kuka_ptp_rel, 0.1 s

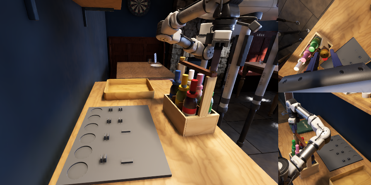R joints -12 108 -73 91 109 -106 -35, 485 441 314, 0 0 -100, 59 81 0, 36. Torso joints 689. Base. Camera 843 896 427, -16 -90 -40, -99 17 2

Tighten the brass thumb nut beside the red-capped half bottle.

PTP_REL {A1 -0.03, A2 0.02, A3 -0.04, A4 -0.13, A5 0.05, A6 -0.01, A7 -11.64}
